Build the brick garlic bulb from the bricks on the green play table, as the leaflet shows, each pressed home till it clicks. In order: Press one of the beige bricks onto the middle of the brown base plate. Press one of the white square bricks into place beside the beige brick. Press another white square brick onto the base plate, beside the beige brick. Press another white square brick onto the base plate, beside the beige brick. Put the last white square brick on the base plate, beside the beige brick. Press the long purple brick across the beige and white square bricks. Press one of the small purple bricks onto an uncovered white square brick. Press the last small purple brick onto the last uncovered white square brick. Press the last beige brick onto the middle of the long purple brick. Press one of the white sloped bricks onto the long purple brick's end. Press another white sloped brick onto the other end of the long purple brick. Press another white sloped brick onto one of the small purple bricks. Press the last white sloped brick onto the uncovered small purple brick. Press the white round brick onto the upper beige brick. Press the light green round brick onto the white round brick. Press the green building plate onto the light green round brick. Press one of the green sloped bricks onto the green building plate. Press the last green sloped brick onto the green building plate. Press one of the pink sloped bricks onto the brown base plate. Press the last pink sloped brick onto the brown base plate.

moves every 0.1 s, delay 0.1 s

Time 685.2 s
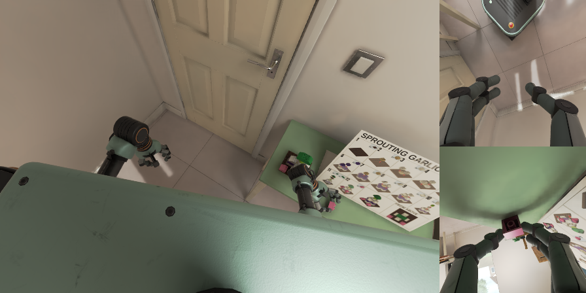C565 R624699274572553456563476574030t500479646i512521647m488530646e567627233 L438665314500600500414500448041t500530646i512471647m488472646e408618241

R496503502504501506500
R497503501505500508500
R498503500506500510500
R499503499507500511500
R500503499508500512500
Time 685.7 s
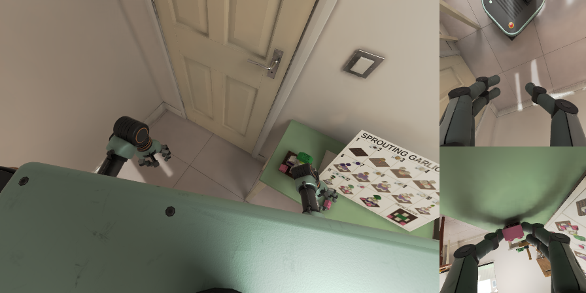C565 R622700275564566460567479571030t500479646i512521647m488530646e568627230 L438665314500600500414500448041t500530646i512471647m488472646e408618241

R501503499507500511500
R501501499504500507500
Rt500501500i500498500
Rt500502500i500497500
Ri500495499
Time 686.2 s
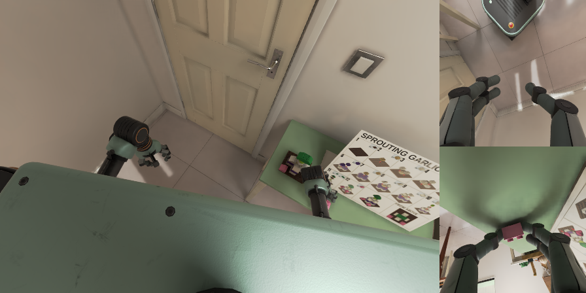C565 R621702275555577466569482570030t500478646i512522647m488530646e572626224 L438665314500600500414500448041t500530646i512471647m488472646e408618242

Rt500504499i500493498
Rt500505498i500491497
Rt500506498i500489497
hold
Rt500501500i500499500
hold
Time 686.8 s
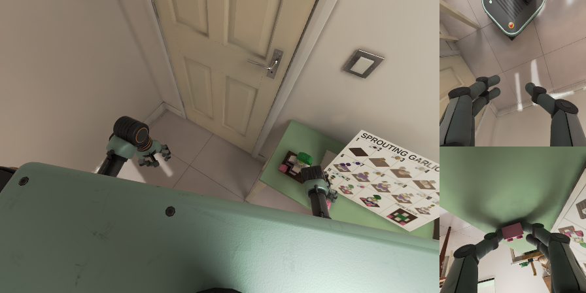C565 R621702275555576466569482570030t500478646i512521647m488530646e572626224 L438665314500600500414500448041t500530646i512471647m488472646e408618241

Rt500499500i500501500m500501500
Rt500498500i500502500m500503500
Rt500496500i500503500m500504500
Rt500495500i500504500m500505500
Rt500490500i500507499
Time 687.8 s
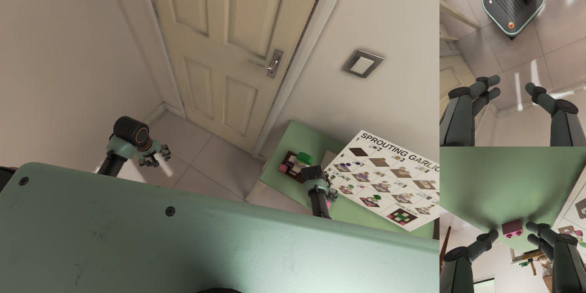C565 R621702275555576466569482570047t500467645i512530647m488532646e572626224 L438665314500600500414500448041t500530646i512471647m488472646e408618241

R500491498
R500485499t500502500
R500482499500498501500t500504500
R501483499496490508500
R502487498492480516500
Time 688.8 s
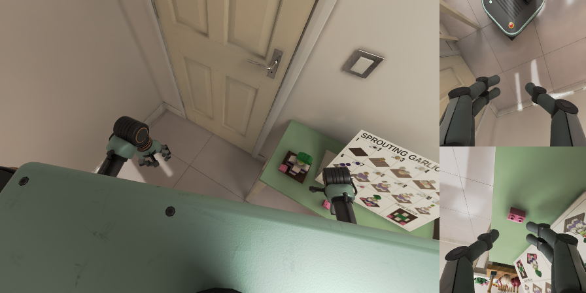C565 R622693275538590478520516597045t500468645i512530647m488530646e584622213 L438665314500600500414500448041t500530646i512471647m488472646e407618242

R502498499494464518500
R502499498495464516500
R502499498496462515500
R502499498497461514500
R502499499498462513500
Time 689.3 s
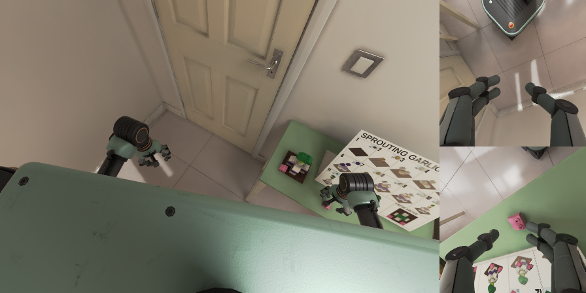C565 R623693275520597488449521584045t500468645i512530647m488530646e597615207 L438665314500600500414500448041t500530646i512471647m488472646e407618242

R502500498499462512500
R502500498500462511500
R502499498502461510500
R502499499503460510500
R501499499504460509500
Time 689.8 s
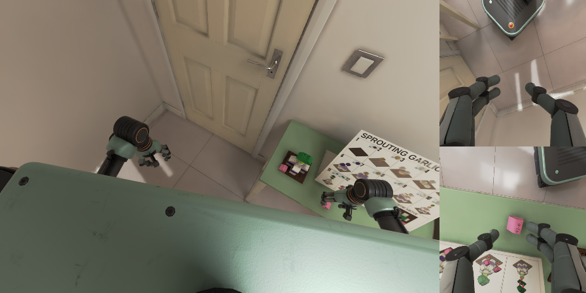C565 R623693275505600497404505528045t500468645i512530647m488530646e607608203 L438665314500600500414500448041t500530646i512471647m488472646e407618242

R501499498505461507500
R502500498506460506500
R502500498507460506500
R502499499508461506500
R501499499508464505500
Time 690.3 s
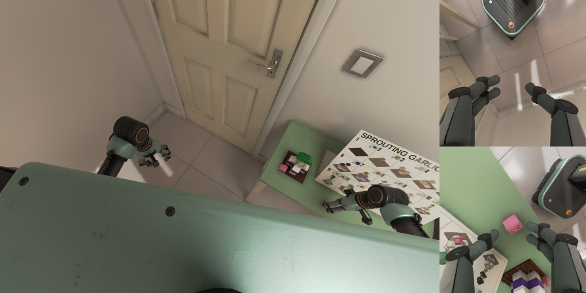C565 R624693274491599506410494457045t500468645i512530647m488530646e614601201 L438665314500600500414500448041t500530646i512471647m488472646e407618242

R500500499506476503500
R500500499
hold
hold
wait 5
R498502501500503500500
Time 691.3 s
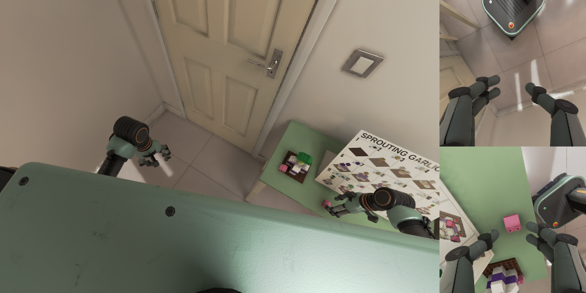C565 R624693274485598509425495434045t500468645i512530647m488530646e616598201 L438665314500600500414500448041t500530646i512471647m488472646e407618242

R497507502500506500500
R498511501500505500500
R499513500
R500513500
R499512499
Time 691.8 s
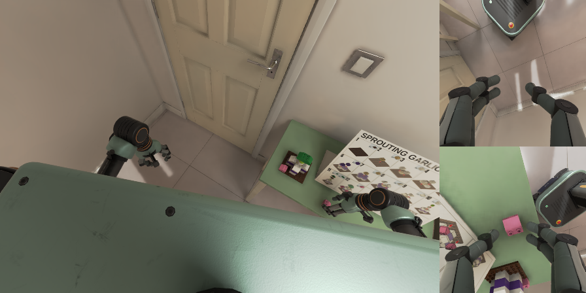C565 R624697275485598510422494438045t500468645i512530647m488530646e613603202 L438665314500600500414500448041t500530646i512471647m488472646e407618242

R499508499
R500505499
hold
hold
hold
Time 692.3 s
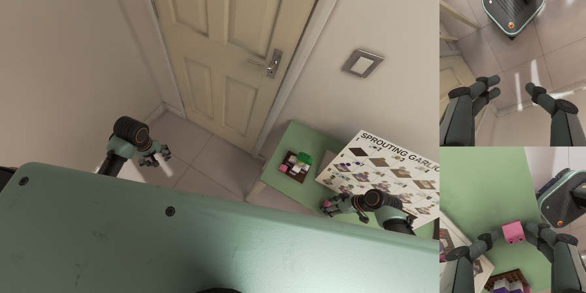C565 R624702275485598510422494438045t500468645i512530647m488530646e610606204 L438665314500600500414500448041t500530646i512471647m488472646e407618242

Rt500511500i500490500
hold
Ri500491500
hold
Rt500504500i500495499
Rt500505500i500493499
Rt500507499i500490498
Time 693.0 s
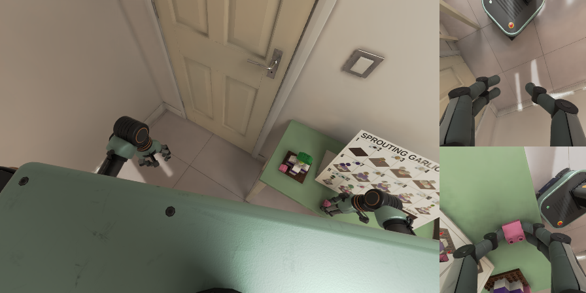C565 R624702275485598510422494438031t500478646i512522647m488530646e610606204 L438665314500600500414500448041t500530646i512471647m488472646e407618242

Rt500507499i500489498
Rt500508498i500487497
Rt500508497i500485496
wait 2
R496491503500500499500
R492483509
R485482518499499498500
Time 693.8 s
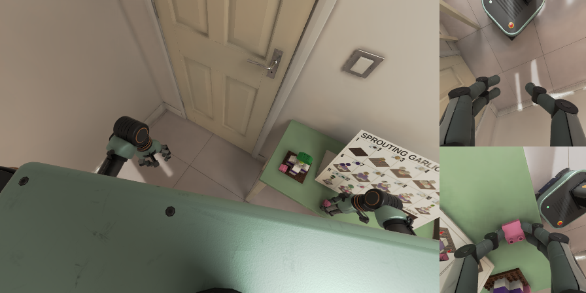C565 R623700276486598510422495438030t500478646i512521648m488530646e610605203 L438665314500600500414500448041t500530646i512471647m488472646e407618242

R479485528498499498500
R473489536498499499500
R470493539499499500500
R472496537500499501500
R477498532500499502500
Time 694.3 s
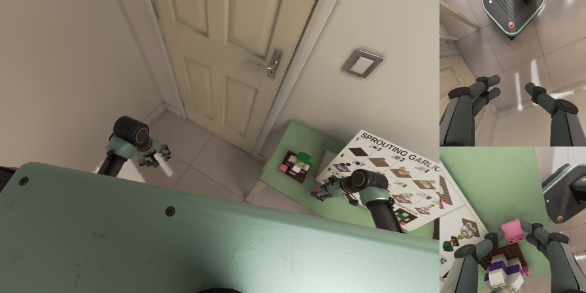C565 R612694291487599507423495437030t500478646i512521648m488530646e602614212 L438665314500600500414500448041t500530646i512471647m488472646e407618242

R481499526501499503500
R486499519
R492499510501499501500
hold
hold
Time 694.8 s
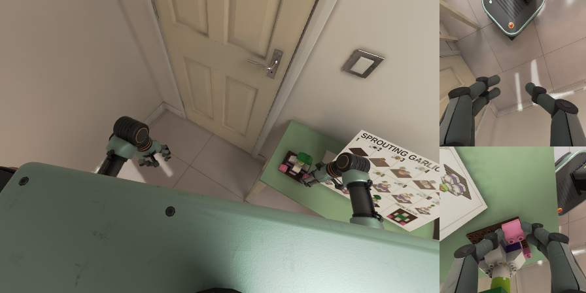C565 R603694303484598508424493435030t500478646i512521648m488530646e593620223 L438665314500600500414500448041t500530646i512471647m488472646e408618241

hold
hold
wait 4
R497503500500502500500
R495506501500503500500
R495508501
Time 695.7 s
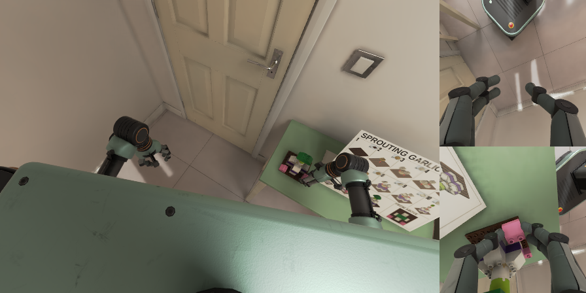C565 R602695304484598508423493437030t500478646i512521648m488530646e593620223 L438665314500600500414500448041t500530646i512471647m488472646e407618241

R497508500501501500500
R498507500
R498505500
R498502501
R499501500
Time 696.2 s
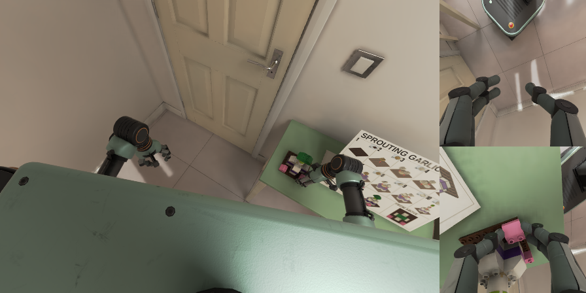C565 R601699304484598509422493438030t500478646i512521648m488530646e590622224 L438665314500600500414500448041t500530646i512471647m488472646e407618241

R500502500
R500502499
R499501499
hold
hold
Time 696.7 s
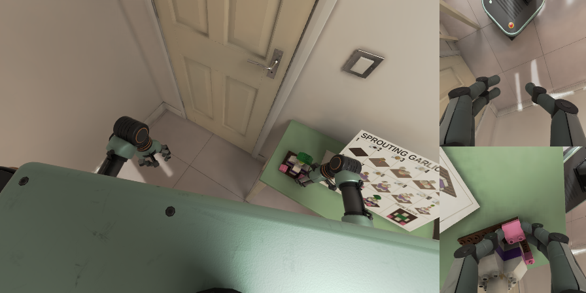C565 R601699305484598509422493438030t500478646i512520648m488530646e590622225 L438665314500600500414500448041t500530646i512471647m488472646e408618241

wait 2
Rt500501500i500499500
Rt500499500i500499500
Rt500499500i500501500m500502500
Rt500498500i500502500m500503500
Rt500496500i500504500m500505500
R500500499t500490500i500511499m500507500
Rt500489499i500509499m500504500
Ri500506499m500501500
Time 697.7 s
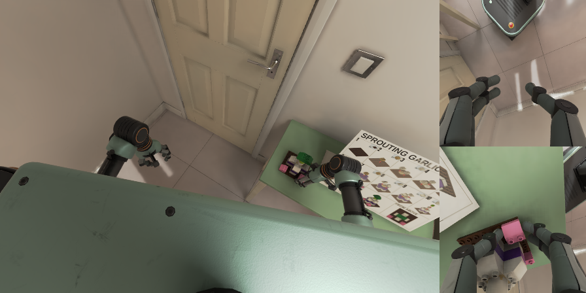C565 R601699305484598509422493438039t500474646i512526648m488535646e590622225 L438665314500600500414500448041t500530646i512471647m488472646e408618241

Rt500498499i500501499m500496500
Rt500501500m500494500
hold
hold
R500496499
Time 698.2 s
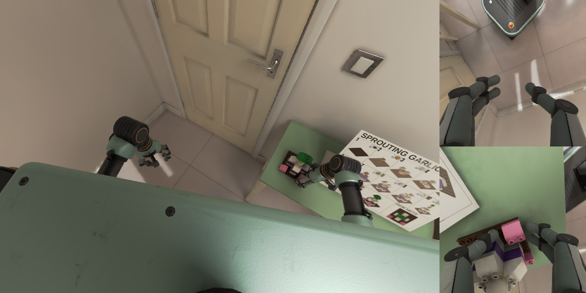C565 R601700305484598509422493438047t500468645i512531646m488532646e590622225 L438665314500600500414500448041t500530646i512471647m488472646e408618241

R501491498
R500488497
R498486497
R493489493
R486493488
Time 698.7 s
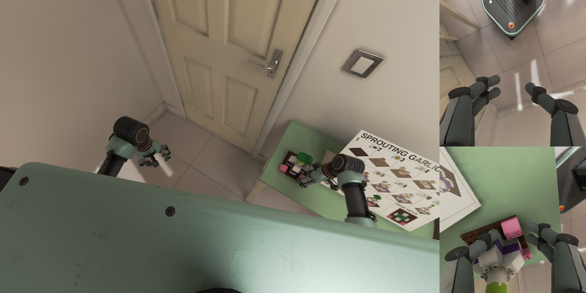C565 R600695304484598509422493438046t500468645i512531646m488531646e591621223 L438665314500600500414500448041t500530646i512471647m488472646e407618241

R484497487
R488501491
R493504495
R497507498
R500509499
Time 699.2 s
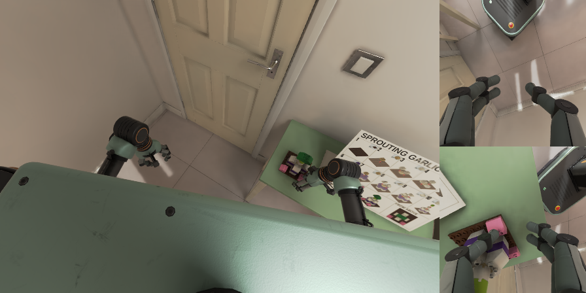C565 R595695299484598509422493438046t500468645i512531646m488531646e589622218 L438665314500600500414500448041t500530646i512471647m488472646e408618242

R500510499
R499510498t500500501
R499509498
R499508498t500498502
Rt500497502
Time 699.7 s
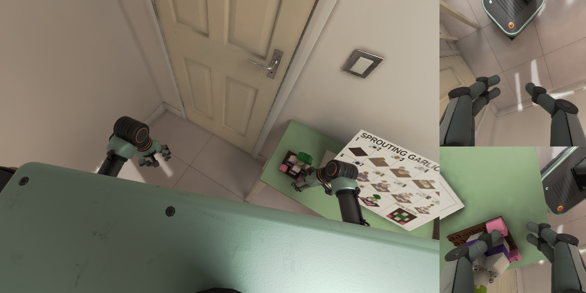C564 R595697300485598511422495438043t500470644i512531646m488531646e588622219 L438665314500600500414500448041t500530646i512471647m488472646e408618242

R498506498
R498502498t500496503
R499500498t500496503
hold
Rt500497501
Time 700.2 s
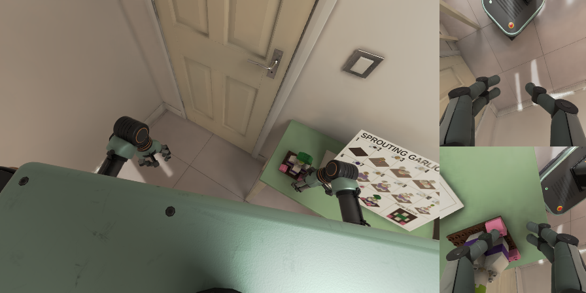C565 R595696300485598510422495438045t500469646i512531646m488531646e588622217 L438665314500600500414500448041t500530646i512471647m488472646e408618242

hold
hold
R501490497t500497500
R502478491499500500500
R502472478500501497500t500500499
R501471465501502496500t500502499
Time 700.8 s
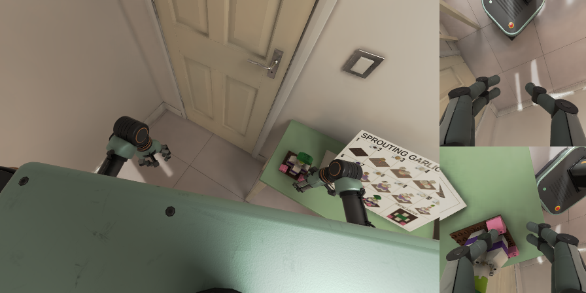C565 R595692298485598509422494438047t500466647i512531646m488531646e590621215 L438665314500600500414500448041t500530646i512471647m488472646e408618241

R499472459501503495500
R499475461501502495500
R499479466500502496500
R499484475500501498500
R499491486
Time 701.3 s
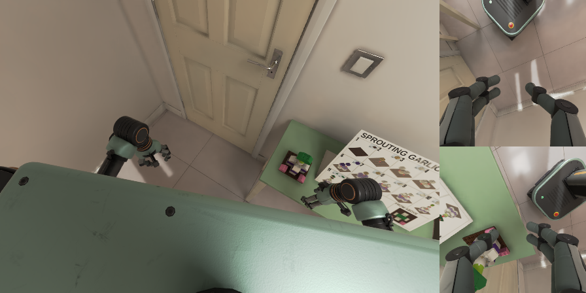C565 R595678279494599511419502441046t500468646i512531646m488531646e603607195 L438665314500600500414500448041t500530646i512471647m488472646e408618242

hold
hold
hold
hold
hold
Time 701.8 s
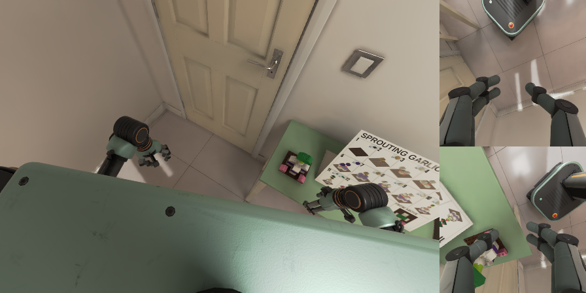C565 R595676276495599511419502441046t500468646i512531646m488531646e607602192 L438665314500600500414500448041t500530646i512471647m488472646e408618242

hold
hold
hold
hold
hold
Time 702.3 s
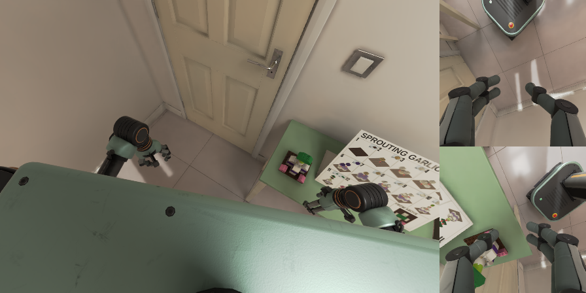C565 R595676276495599511419502441046t500468646i512531646m488531646e607602192 L438665314500600500414500448041t500530646i512471647m488472646e408618242

hold
hold
hold
hold
hold
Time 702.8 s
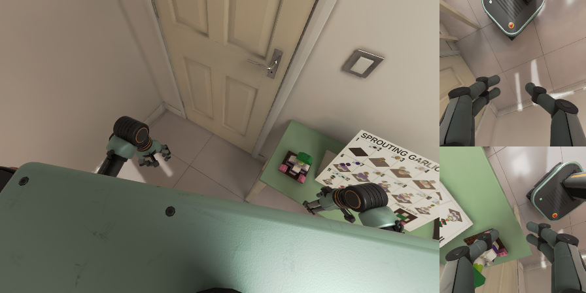C565 R595676276495599511419502441046t500468646i512531646m488531646e607602192 L438665314500600500414500448041t500530646i512471647m488472646e408618242

done
